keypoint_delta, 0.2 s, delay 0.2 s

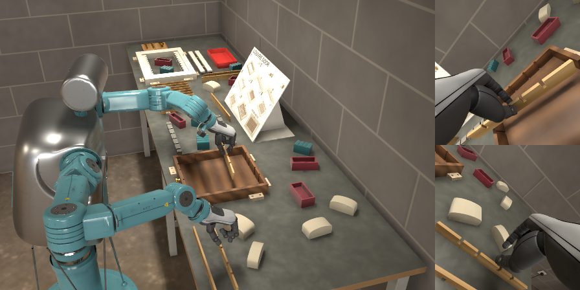R 5 891 953, 8 100 1, 97 -8 22, 8, tips 15 30 124, 16 63 125, 6 44 75. L 14 881 1407, -1 100 7, -96 1 -29, 0, tips 15 -39 124, 16 -55 125, 6 -45 63. Base. Camera 978, -1 52 86, 100 2 0

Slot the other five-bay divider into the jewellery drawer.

R500500500505500501496501499t500500500i500500500m500500500 L515504476501500497501500497t501490497i502510496m500500500 B500500500
